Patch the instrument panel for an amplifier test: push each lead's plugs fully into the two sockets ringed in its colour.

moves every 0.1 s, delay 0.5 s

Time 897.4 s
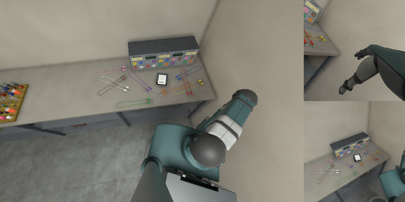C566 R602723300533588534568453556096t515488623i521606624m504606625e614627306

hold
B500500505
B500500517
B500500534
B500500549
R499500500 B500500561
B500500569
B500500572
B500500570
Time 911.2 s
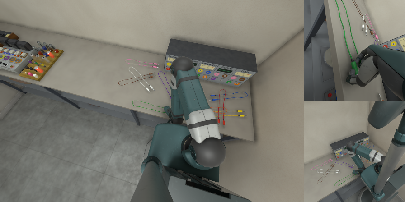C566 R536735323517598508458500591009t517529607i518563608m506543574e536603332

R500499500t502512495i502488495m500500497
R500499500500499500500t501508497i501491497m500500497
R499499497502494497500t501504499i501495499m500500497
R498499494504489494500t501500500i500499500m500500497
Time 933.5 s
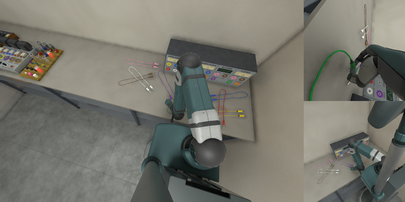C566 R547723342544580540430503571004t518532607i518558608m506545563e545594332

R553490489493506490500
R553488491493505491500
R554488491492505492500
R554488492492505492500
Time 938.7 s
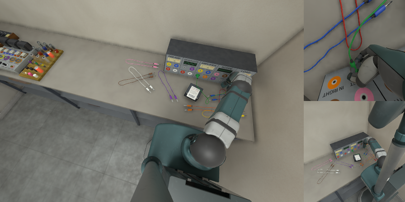C566 R678723388577552536442581506004t519533607i519558608m506545563e606621315

R501500499t500498500i500502500
R500500498t500496500i500504500
R499500496500501501500i500503500
R498500493
R498499491499501501500t500501500i500501500m500499505
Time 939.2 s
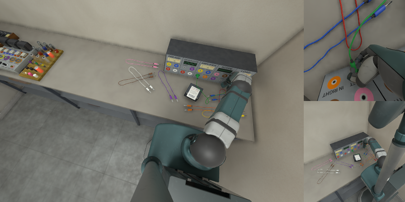C566 R677723388577552536442581506004t519533607i518558608m506545563e606621315

R497500490m500498507
R497500491499501501500t499502499m500498508
R498500492m500500506
R498500494m500501504
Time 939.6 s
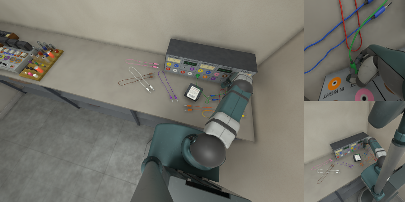C566 R677723387577553535442581506009t518530607i518562608m506545563e606620314

R499500498m500501503
Rm500500502
hold
Rt500505500i500494500
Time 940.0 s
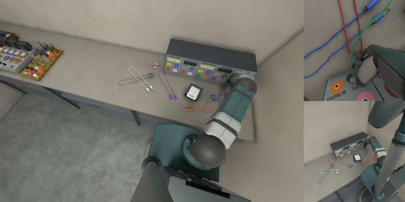C566 R676723382577554534441580506007t518531607i518562608m506543571e607615314

hold
hold
Ri501494499
Rt500497500i501494499
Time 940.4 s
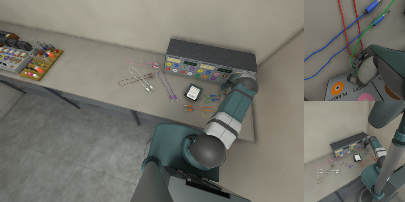C566 R676723382577554534441580506007t518531606i518562608m506544574e607614314

Rt500496500
Rt501503498i501496498m500500499
Rt501510495i501493495m500500497
Rt501514493i502490492
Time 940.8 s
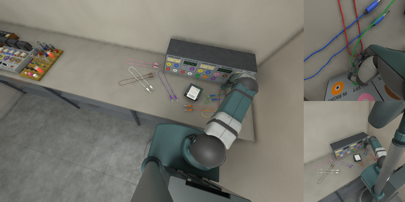C566 R676723382577554534441580506000t518536607i519556608m506543574e607614314

R501500503t501514493i502488492m500500497
R502500506m500500497
R503500509m500500497
R504499511m500500497
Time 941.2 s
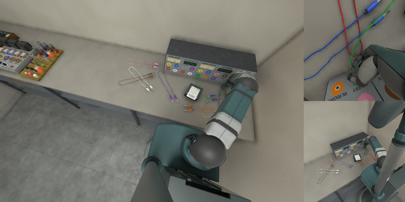C566 R676723382577554534441580506000t518534606i519553608m506543574e607614314

R504500511t500513493m500500497
R504499511500499500500
R504499511m500500497
R504499511
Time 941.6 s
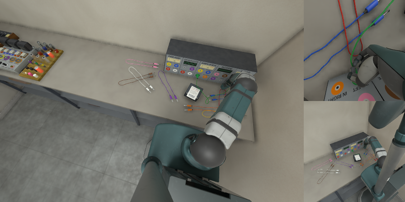C566 R676723384577554533441580506000t519536606i520553607m506544569e607616315

hold
Rm500501498
R503498511
hold
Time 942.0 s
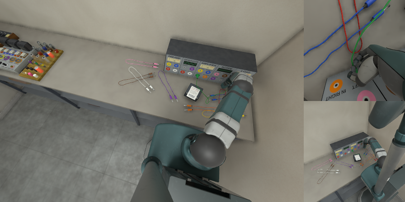C566 R677723386577555533440580505000t520537605i520553607m506544566e607620315

hold
R502498507
R500498504t498507497i500493496m500500502
R500498502500500500500t497498502i499504499m500499507
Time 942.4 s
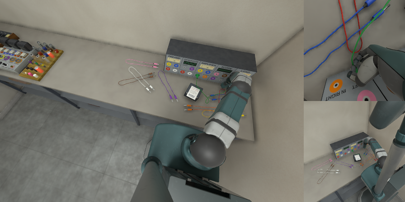C566 R677723387576555533440580505000t521537605i520553607m506544564e606622315

R499498501t497492503i498512501m500500508
R499498500t497490503i498514501m500499508
R499498499t495490502m500500505
R495494497t495492501i499504500m500500503
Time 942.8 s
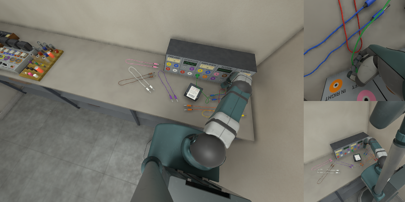C566 R677723387576555534440580505000t521537605i520553607m506545563e606622315

R490492493t497497500
R492493494t500501499
Rt501503499
hold
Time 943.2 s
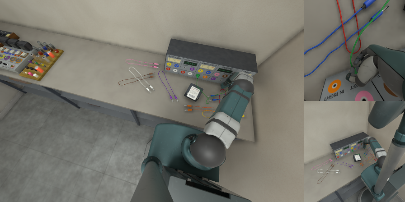C566 R676722385577555534440580506011t519528607i517566608m506543573e607618314

R500500500
hold
R498499501
R498500500t500499500i500501500
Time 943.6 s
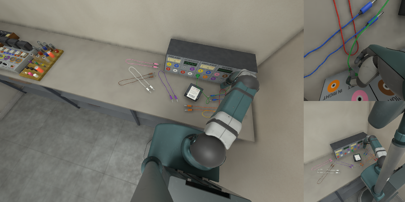C566 R674720383576555534440580506014t516526607i517567608m506544574e606612315

R496497495
R493493488
R491491481500501500500t500499500
R491491477500503500500
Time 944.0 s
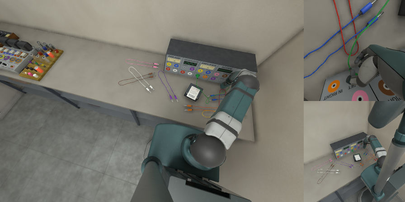C566 R673720383576555534440580505013t517528607i517567608m506544574e606611315

R492492477502508502500
R494493481505513503500
R495494486506516504500
R496496489507517504500
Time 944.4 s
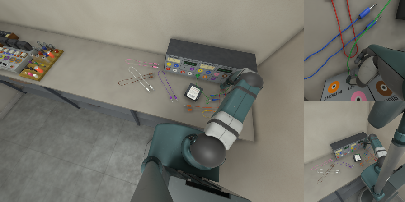C566 R671718380576555534440580506014t517527607i517567608m506544574e606607315

R496497490507517504500
R495498490507517505500
R494499491507517505500
R493500491507517505500
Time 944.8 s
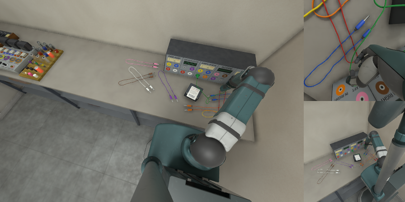C566 R668715371579556526440578518014t517526607i517567608m506544574e606596313

R493500491508517505500
R493500491508517505500
R492502492508517505500
R492503493508516505500
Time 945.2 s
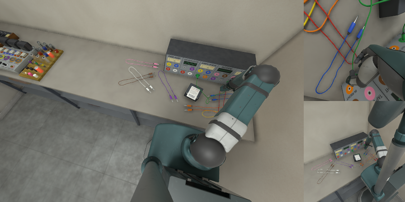C566 R666714366580559511442571540014t517526607i517567608m506544574e606592311

R492503494508516505500
R492503494508516506500
R491504494508516506500
R491505494508516506500
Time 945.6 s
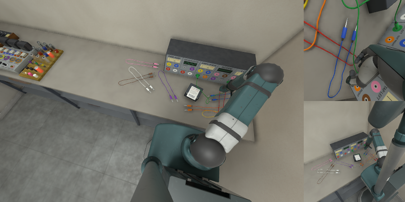C566 R662715362576565497452560564014t517526607i517567608m506544574e606588311

R491505495509516506500
R491506496509516506500
R491506496509516506500
R491506496509516506500
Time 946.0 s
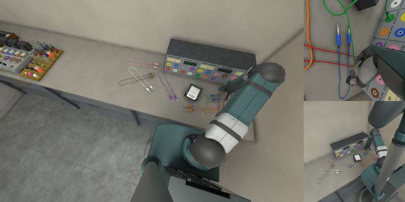C566 R659716359570571489463549579014t517526607i517567608m506544574e605587310

R491506496509515506500
R491506496508515506500
R492506496509515507500
R492506496509516507500
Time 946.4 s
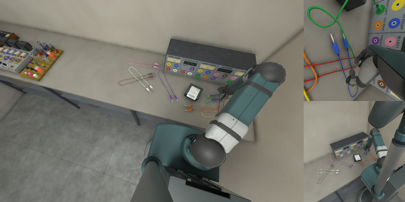C566 R655719357560578483480536591014t517526607i517567608m506544574e605587310

R491507496509515507500
R492506496509515506500
R491506496510515506500
R492506496510515507500
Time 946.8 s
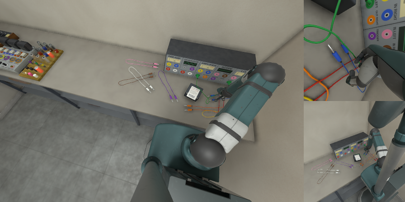C566 R651721355548585481499523597014t517526607i517567608m506544574e605588310

R491507495509515507500
R492506495509514507500
R495504497506509504500
hold
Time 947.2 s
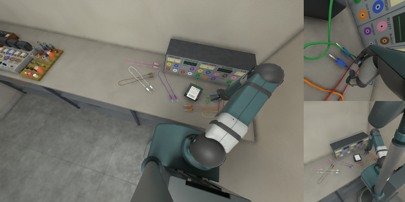C566 R647724353535592483520510598014t517526607i517567608m506544574e606589310

hold
hold
R500502502502505504500t500498500i500502500
R499505504504510507500
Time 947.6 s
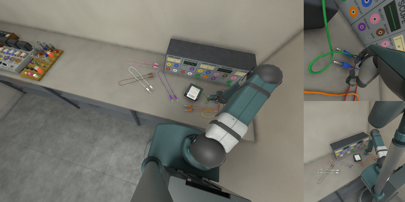C566 R643727352523597490540500592015t517526607i517567608m506544574e607591311

R499507504504512508500
R499509503504511507500
R499510501502507505500
R499511501
R500509501
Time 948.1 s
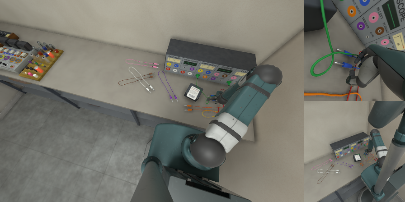C566 R643728352521597491542500591015t517526607i517568608m506544574e607591311

R500508500
hold
hold
hold
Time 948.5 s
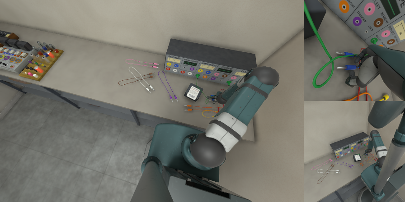C566 R642731353509599494555500584017t517525607i517569608m506544574e607594311

Rt500505500i500495500
hold
Rt501504500i501495500
Rt501502500i501495500
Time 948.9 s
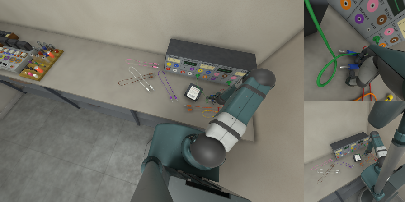C566 R642735353509599494555501583017t517525607i517569608m506544574e608597312

hold
Rt500500499i500498499
Rt500506497i501493497m500500498
Rt501511495i502489494m500500497
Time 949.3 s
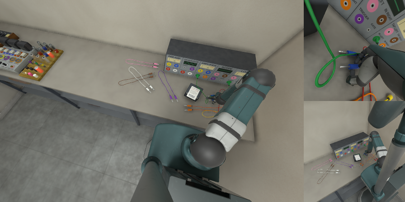C566 R642734353509599494555500583011t517529607i517565608m506544574e608597312

Rt501512495i502488494m500500497
Rt501511496i502490495m500500497
R498500497502503502500t501509497i502491496m500500497
R496500491504510505500t501507498m500500497
